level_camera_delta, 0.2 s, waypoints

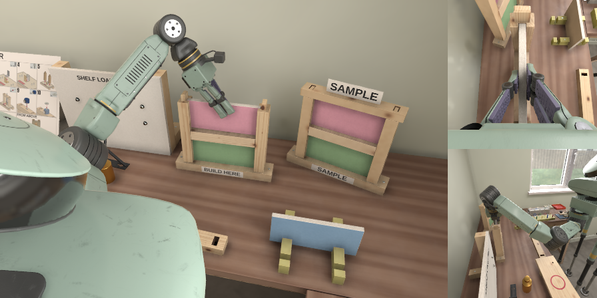R -3 482 808, 56 82 -15, -25 -1 -97, 11. Base. Camera 708, -1 61 79, 100 2 0

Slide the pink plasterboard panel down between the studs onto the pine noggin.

R500503500500500500489 B500500500
